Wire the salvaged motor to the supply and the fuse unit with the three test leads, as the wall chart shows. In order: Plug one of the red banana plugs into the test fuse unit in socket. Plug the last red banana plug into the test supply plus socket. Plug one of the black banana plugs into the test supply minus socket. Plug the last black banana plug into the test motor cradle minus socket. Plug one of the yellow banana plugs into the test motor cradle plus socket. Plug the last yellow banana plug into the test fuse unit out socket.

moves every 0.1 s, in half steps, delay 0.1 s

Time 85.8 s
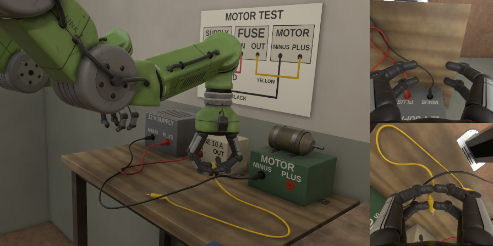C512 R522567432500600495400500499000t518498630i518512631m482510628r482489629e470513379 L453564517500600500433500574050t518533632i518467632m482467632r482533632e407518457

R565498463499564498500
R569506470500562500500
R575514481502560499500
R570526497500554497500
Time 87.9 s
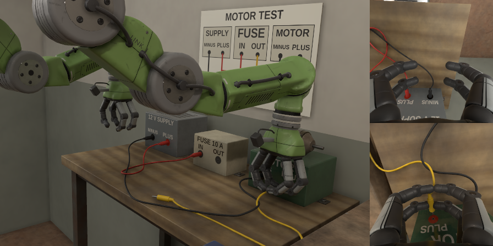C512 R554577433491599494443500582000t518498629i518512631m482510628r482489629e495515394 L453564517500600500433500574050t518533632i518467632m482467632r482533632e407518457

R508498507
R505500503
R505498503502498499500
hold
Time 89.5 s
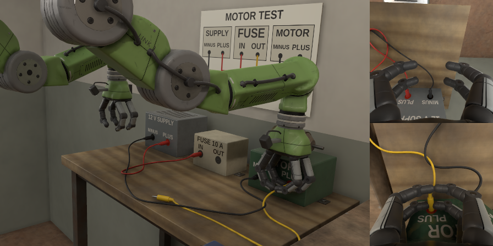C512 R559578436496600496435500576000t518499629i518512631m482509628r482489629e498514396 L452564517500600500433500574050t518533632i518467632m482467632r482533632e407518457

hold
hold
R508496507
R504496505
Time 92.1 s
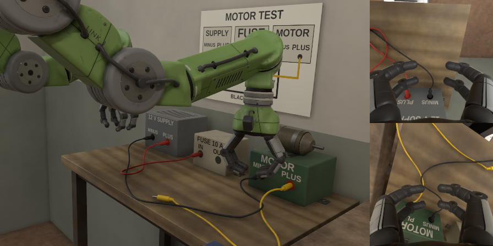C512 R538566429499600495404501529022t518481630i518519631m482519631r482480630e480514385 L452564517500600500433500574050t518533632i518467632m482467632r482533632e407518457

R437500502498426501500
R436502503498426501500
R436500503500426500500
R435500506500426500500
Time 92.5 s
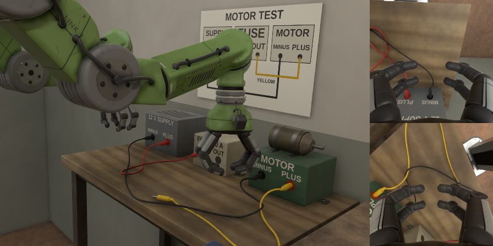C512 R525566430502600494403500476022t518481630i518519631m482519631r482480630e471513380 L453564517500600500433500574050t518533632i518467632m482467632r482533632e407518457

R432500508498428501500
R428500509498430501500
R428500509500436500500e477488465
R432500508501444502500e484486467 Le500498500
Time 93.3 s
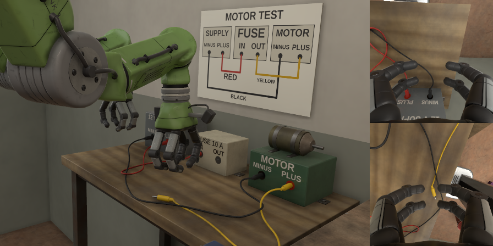C512 R500566433506600497448500414022t518481630i518519631m482519631r482480630e462510367 L452564517500600500433500574050t518533632i518467632m482467632r482533632e407518457

R493500498
hold
hold
R500514500500494500500
R500528503500486500500
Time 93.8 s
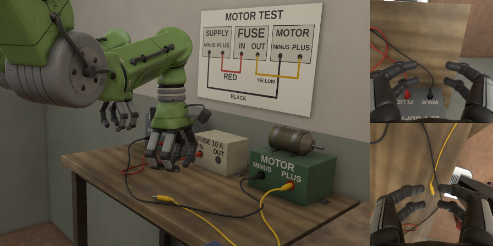C512 R499566433506600497449500414022t518481630i518519631m482519631r482480630e462510366 L453564517500600500433500574050t518533632i518467632m482467632r482533632e407518457

R498534504501478502500
R498534504501474502500
R499534506500472500500
R501534504500474500500
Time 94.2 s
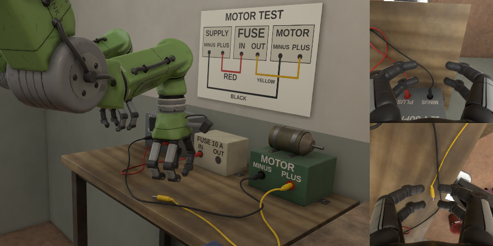C512 R499572434506600497461500408022t518481630i518519631m482519631r482480630e462511366 L453564517500600500433500574050t518533632i518467632m482467632r482533632e407518457

R498534504502476499500
R498532504502478499500
R498530501500486500500
R500524500
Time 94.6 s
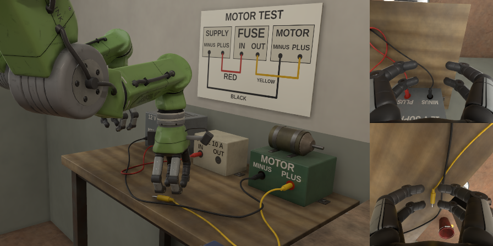C512 R499580436507600498480500402022t518481630i518519631m482519631r482480630e462514367 L453564517500600500433500574050t518533632i518467632m482467632r482533632e407518457

R498518501
R500514503
R500510503
R500508503
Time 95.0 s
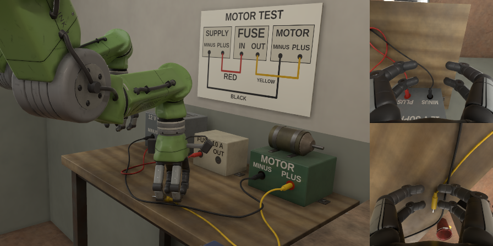C512 R499584436506600498480499402022t518481630i518519631m482519631r482480630e463515368 L453564517500600500433500574050t518533632i518467632m482467632r482533632e407518457

R500506503
R498506501
hold
hold
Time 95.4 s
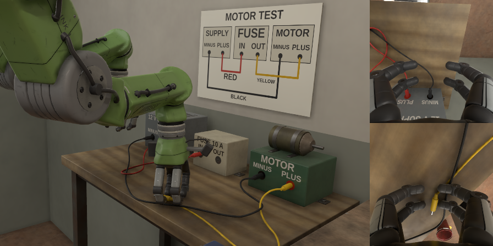C512 R499586437506600498480499402022t518481630i518519631m482520631r482480630e463515368 L453564517500600500433500574050t518533632i518467632m482467632r482533632e407518457

Rt500502500i500497500m500497500r500503500
Rt500504500i500495500m500495500r500505500
R499502498t500504500
Rt500504500i500495500m500495500r500505500
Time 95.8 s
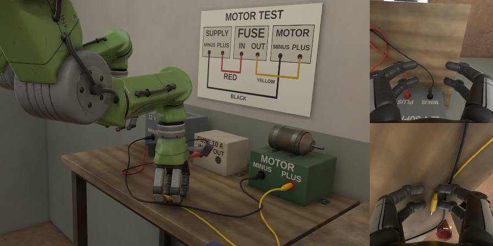C512 R499586437506600498480499402019t518482630i518518630m482518631r482483630e463515368 L453564517500600500433500574050t518533632i518467632m482467632r482533632e407518457

Ri500495500m500495500r500505500
Rt500503500i500495500m500495500r500505500
Rt500503500i500495500m500495500r500505500
Rt500503500i500495500m500499500r500499500
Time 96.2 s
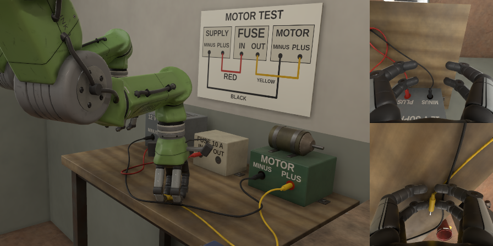C512 R499586437506600498480499402009t518487630i518512630m482513631r482488631e463515368 L452564517500600500433500574050t518533632i518467632m482467632r482533632e407518457

Rt500504500i500495500
Rt500504500i500495500m500500499
Rt500504500i500495500
Rt500504500i500495500r500501500
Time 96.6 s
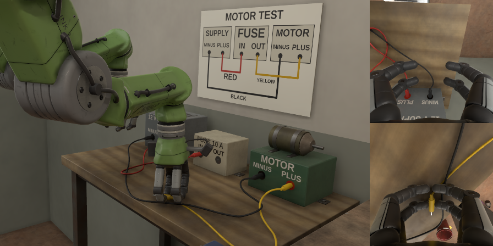C512 R499586437506600498480499402001t518492630i518508631m482513630r482487631e463515368 L452564517500600500433500574050t518533632i518467632m482467632r482533632e407518457

Rt500504500i500495500
Rt500504500i500499500
Rt500504500
Rt500504499i500500499
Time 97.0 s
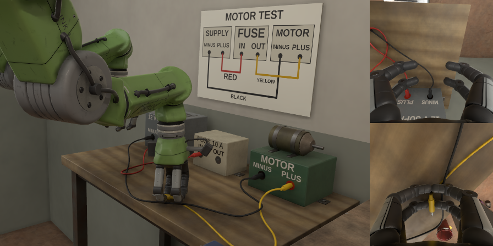C512 R499585437506600498480499402000t518494631i518507631m482513630r482487631e463515368 L452564517500600500433500574050t518533632i518467632m482467632r482533632e407518457

Rt500503499i500499499
Rt500504496i500491495m500493497r500508496
Rt500510491i500482488m500483490r500517489
Rt500516487i500474480m500475483r500525482
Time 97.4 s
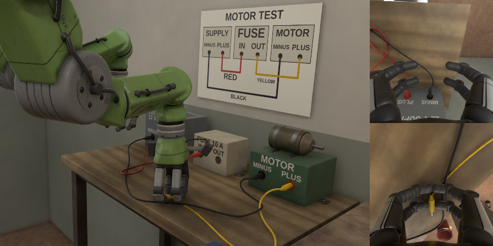C512 R499586437506600498480499402000t518497630i518508630m482512630r482489630e463515368 L452564517500600500433500574050t518533632i518467632m482467632r482533632e407518457

Rt500517486i500472478m500475481r500525480
Rm500476482r500525481
Ri500473479
Rt500515487m500476483r500525482
Rt500509492i500481487m500482489r500518488
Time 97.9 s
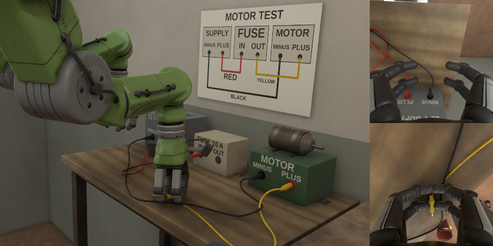C512 R499586437506600498480499402000t518498629i518507630m482511629r482490629e463515368 L452564517500600500433500574050t518533632i518467632m482467632r482533632e407518457

Rt500495499i500498496m500496497r500503497
Rt500485501i500510501m500507501r500492501
Rt500485502i500513502m500509502r500491502
Rt500489502m500509503r500491502
Rt500496500m500508502r500495501
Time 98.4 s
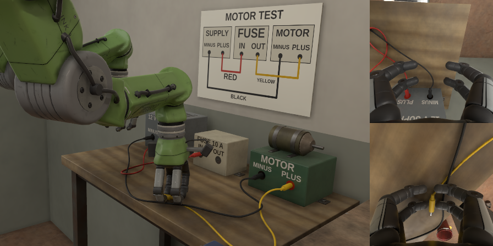C512 R499586437506600498480500402015t518483631i518514630m482516629r482484630e463515368 L453564517500600500433500574050t518533632i518467632m482467632r482533632e407518457

Ri500505501
Ri500504501m500504501r500498501
Ri500504501
hold
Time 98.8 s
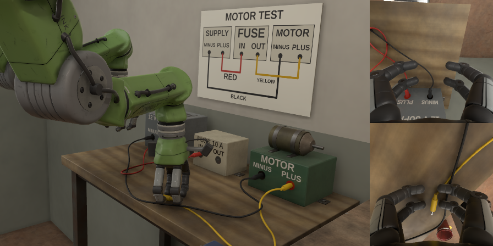C512 R499586437506600498480500402022t518481630i518519630m482521630r482481630e463515369 L452564517500600500433500574050t518533632i518467632m482467632r482533632e407518457

R499492496m500501501
R499480496m500500501
R498468488502500499500i500500501m500498500r500500499
R496464483i500498499r500501499
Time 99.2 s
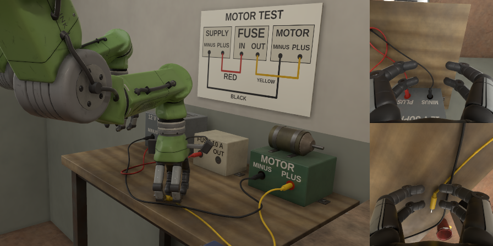C512 R499582436506600499480500402024t518481630i518521631m482522631r482480631e462514367 L453564517500600500433500574050t518533632i518467632m482467632r482533632e407518457

R496476483i500498499m500498499
R497488490r500501500
R499496496i500499500
Rm500499500
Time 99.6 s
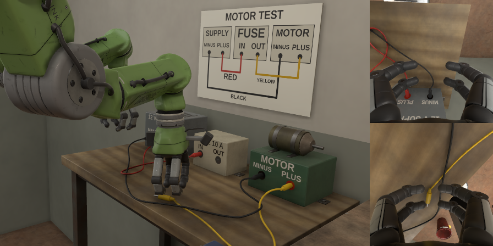C512 R499579434507600499480500402022t518481630i518520630m482520631r482481630e461513365 L452564517500600500433500574050t518533632i518467632m482467632r482533632e407518457

hold
hold
R501502502500502500500
R502506506502504499500
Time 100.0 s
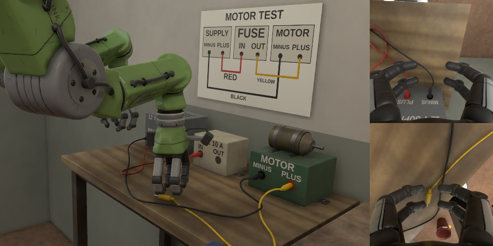C512 R499579434507600499480500402022t518481630i518519630m482519631r482481630e461513365 L453564517500600500433500574050t518533632i518467632m482467632r482533632e407518457

R503506507502506499500
R505508509500506500500
R503514507500504500500
R502520506500504500500
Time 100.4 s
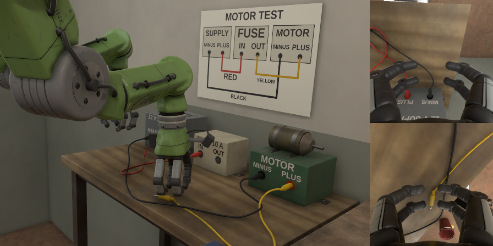C512 R500581436507600498476500403022t518481630i518519630m482519631r482481630e462514367 L453564517500600500433500574050t518533632i518467632m482467632r482533632e407518457

R501518504
R501514504
R501510504
R500508503
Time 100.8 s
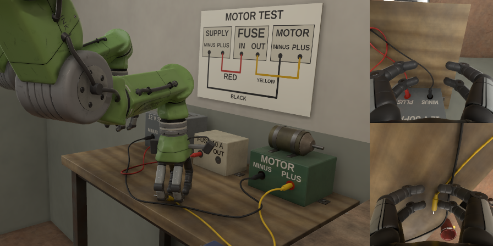C512 R500584438507600498475500403022t518481630i518519630m482519631r482481630e463515369 L453564517500600500433500574050t518533632i518467632m482467632r482533632e407518457

R498508501
R500506500
hold
R499502498
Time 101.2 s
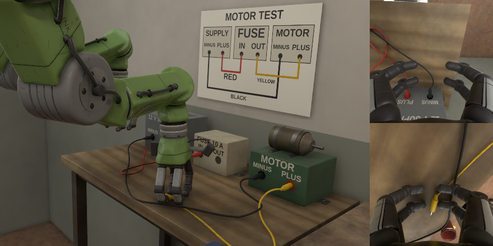C512 R500586438507600498475500403022t518481630i518519630m482519630r482481630e463516370 L453564517500600500433500574050t518533632i518467632m482467632r482533632e407518457

hold
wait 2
Rt500504500i500495500m500496500r500504500
hold
Rt500504500i500495500m500496500r500504500
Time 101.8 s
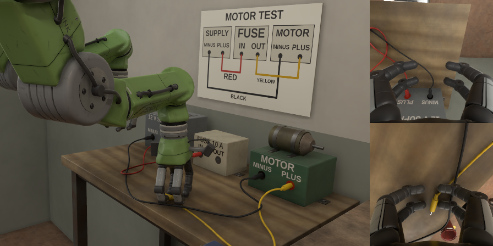C512 R500586438507600499475500403020t518482630i518518631m482518630r482482630e463516370 L453564517500600500433500574050t518533632i518467632m482467632r482533632e407518457

Rt500503500i500495500m500496501r500504501
Rt500503500i500495500m500496501r500504501
Rt500503500i500495500m500496501r500504501
Rt500503500i500495500m500501500r500500501
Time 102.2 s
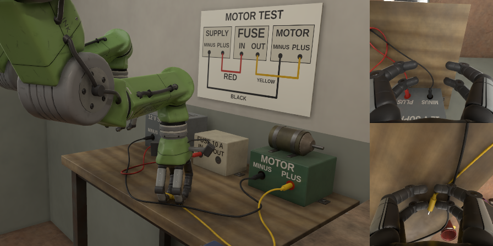C512 R500586438507600499475500403009t518487630i518512631m482514630r482487630e463516370 L452564517500600500433500574050t518533632i518467632m482467632r482533632e407518457

Rt500504500i500495500m500501500r500499500
Rt500504500i500495500
Rt500504500i500495500
Rt500504500i500495500
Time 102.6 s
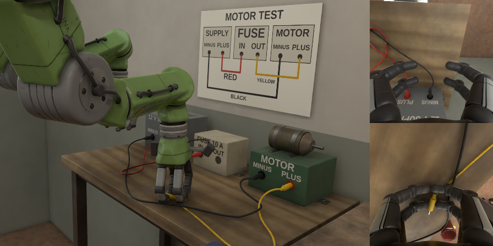C512 R500586438507600499475500403000t518491630i518506631m482514630r482487630e463516370 L452564517500600500433500574050t518533632i518467632m482467632r482533632e407518457

Rt500504500i500494500
Rt500505500i500495499
Rt500505499
Rt500506498
Rt500506498
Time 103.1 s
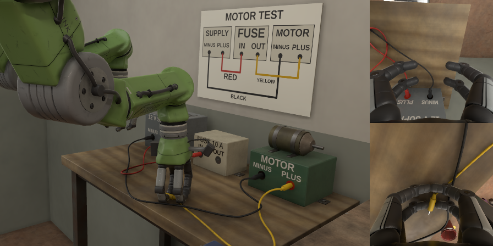C512 R500586438507600499475500403000t518493633i518505633m482514630r482486630e463516370 L452564517500600500433500574050t518533632i518467632m482467632r482533632e407518457

Rt500505496i500491494m500495498r500505498
Rt500512490i500480486m500484491r500516491
Rt500518484i500472476m500475483r500525483
Rt501519483i500470473m500475481r500525481
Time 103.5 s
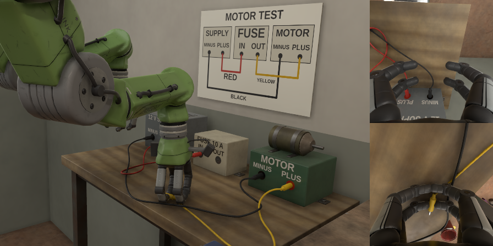C512 R500586438507600498475500403000t518494632i518505632m482512629r482489629e463516370 L453564517500600500433500574050t518533632i518467632m482467632r482533632e407518457

Rm500475482r500524482
Rt500519483r500523483
Rt499519485i500471475
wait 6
Ri500489497
Ri500487491
hold
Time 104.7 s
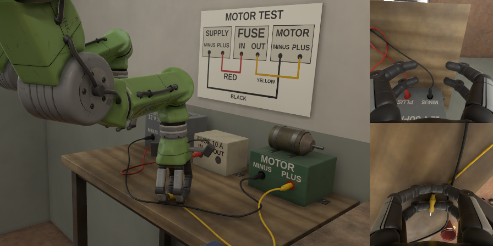C512 R500586438507600498475500403000t518495631i518504632m482512629r482490628e464516370 L453564517500600500433500574050t518533632i518467632m482467632r482533632e407518457

Ri500486491
Ri500487491
hold
Ri500487491
Ri500487491
hold
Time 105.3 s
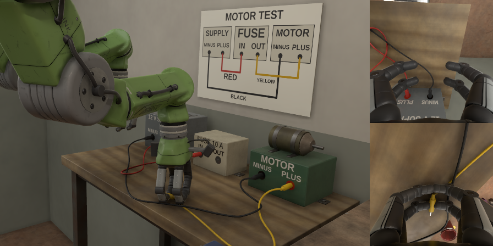C512 R500586438507600498475500403000t518500630i518510631m482511629r482490628e464516370 L453564517500600500433500574050t518533632i518467632m482467632r482533632e407518457

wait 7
R500488500
R501474502500502500500
R503460503500516500500
R503452503500534500500
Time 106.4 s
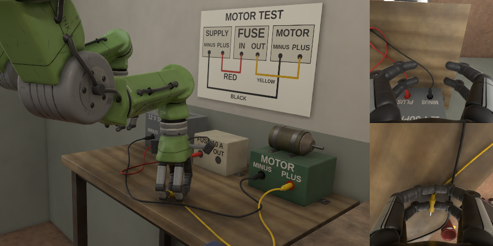C512 R501584438507600498475500403000t518501629i518511630m482511629r482490628e464515370 L453564517500600500433500574050t518533632i518467632m482467632r482533632e407518457

R502448509500552500500
R505450516500566500500
R509458524501574502500
R511466532501578502500
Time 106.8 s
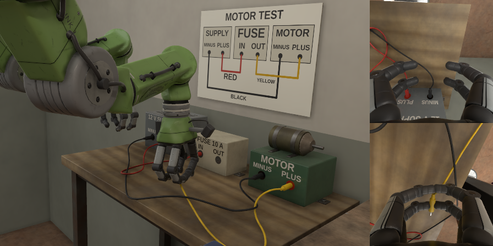C512 R501574440506600497444501417000t518501629i518511630m482511629r482490628e465514373 L452564517500600500433500574050t518533632i518467632m482467632r482533632e407518457

R512478537498580501500
R510488541498580501500
R511496542500580500500
R511500542500580500500
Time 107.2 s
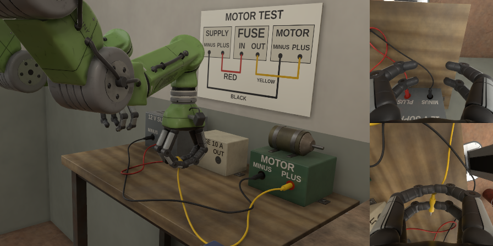C512 R504569448502600494408500461000t518501629i518511630m482511629r482490628e469514382 L453564517500600500433500574050t518533632i518467632m482467632r482533632e407518457

R511502545503580500500
R512506544503580500500
R518510547503580500500
R521514548500580500500
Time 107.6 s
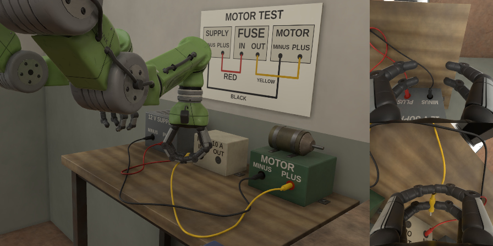C512 R507570459498600494403500525000t518501629i518511630m482511629r482490628e475516394 L452564517500600500433500574050t518533632i518467632m482467632r482533632e407518457

R524520545502572499500
R524522540502562499500
R522522531502546499500
R519520523503530500500
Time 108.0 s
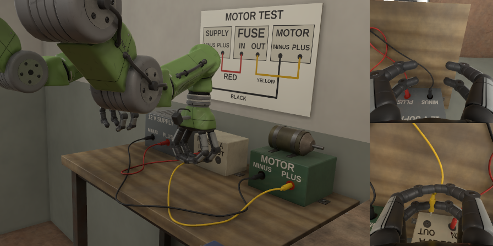C512 R511574467496600495423500564000t518501629i518511630m482511629r482490628e479517401 L453564517500600500433500574050t518533632i518467632m482467632r482533632e407518457

R513514513503516500500
R508506507
R503502500
hold
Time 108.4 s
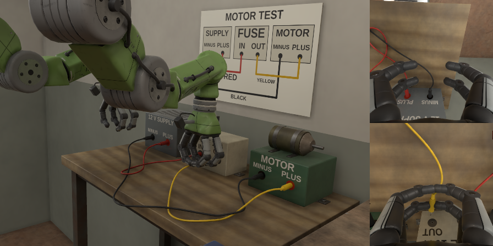C512 R514577471495600496434500575000t518501629i518511630m482511629r482490628e481517405 L453564517500600500433500574050t518533632i518467632m482467632r482533632e407518457

hold
hold
hold
R506500501500492500500
R512500506498484501500
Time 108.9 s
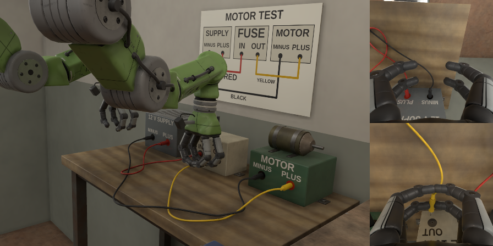C512 R515577472496600496432500573000t518501629i518511630m482511629r482490628e482517405 L452564517500600500433500574050t518533632i518467632m482467632r482533632e407518457

R516500507498482501500
R515502506497482503500
R513500507
R512498508500496500500
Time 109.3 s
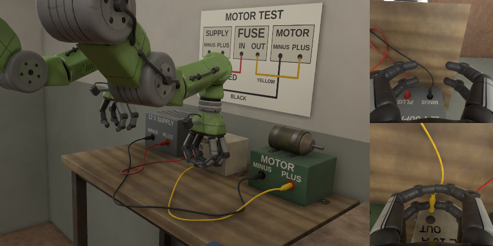C512 R518578473495600494424500565000t518501629i518511630m482511629r482490628e484515409 L453564517500600500433500574050t518533632i518467632m482467632r482533632e407518457

R509498508
R508498507
R507498505
R505500503502502499500
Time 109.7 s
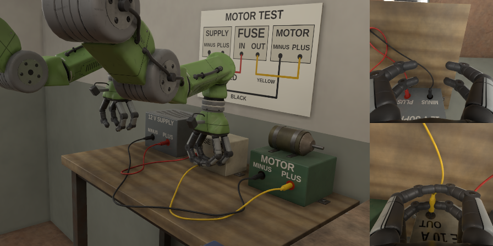C512 R520578475495600494424500565000t518501629i518511630m482511629r482490628e486514411 L452564517500600500433500574050t518533632i518467632m482467632r482533632e407518457

hold
hold
hold
R504496502500506500500
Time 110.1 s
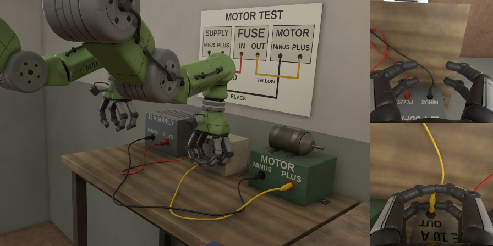C512 R520578476495600495425500566000t518501629i518511630m482511629r482490628e486514411 L452564517500600500433500574050t518533632i518467632m482467632r482533632e407518457

R508496507502510499500
R509498508503512497500
R510498510503514497500
R512496508503510497500
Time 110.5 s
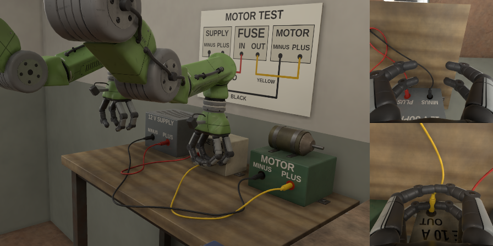C512 R520578477496600496430500571000t518501629i518511630m482512629r482491628e486514412 L452564517500600500433500574050t518533632i518467632m482467632r482533632e407518457

R516496510503506497500
R520496515502504499500
R523496515
hold
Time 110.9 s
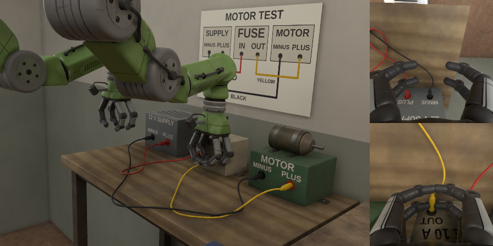C512 R521578477496600497432500573000t518501629i518511630m482511629r482491628e487514412 L452564517500600500433500574050t518533632i518467632m482467632r482533632e407518457

hold
hold
hold
R508496504
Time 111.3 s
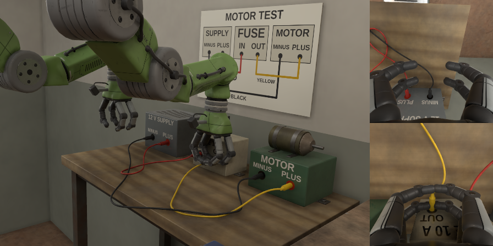C512 R522578478496600497432500573000t518501629i518511630m482511628r482491628e487513413 L452564517500600500433500574050t518533632i518467632m482467632r482533632e407518457

R504496502
R503498500
R502498499
hold
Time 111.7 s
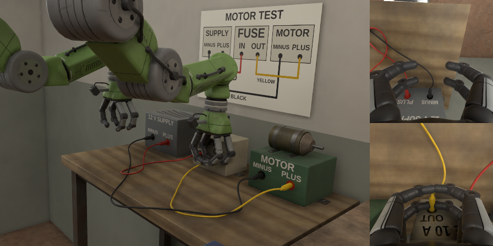C512 R522578478496600497432500573000t518501629i518511630m482511628r482491628e487513413 L453564517500600500433500574050t518533632i518467632m482467632r482533632e407518457

R502496499
hold
R502498499
Rt500500497i500499501m500491499r500506499
R500498497t501484503i500505501m500504503r500493503
Rt501481503i500512501m500511502r500486503
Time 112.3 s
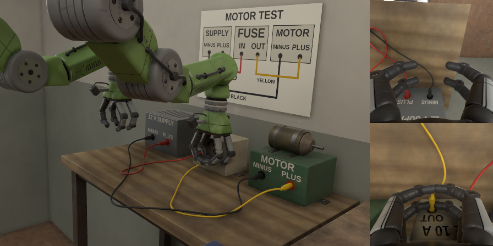C512 R522578478496600497432500573000t518500629i518510630m482512629r482490629e487514412 L452564517500600500433500574050t518533632i518467632m482467632r482533632e407518457

R499502496t500479502i500521500m500518500r500479501
Rt500480500i500528500m500524499r500480500
Rt500485502i500528501m500514501r500487501
R496496498t500491502i500516501m500506501r500495501
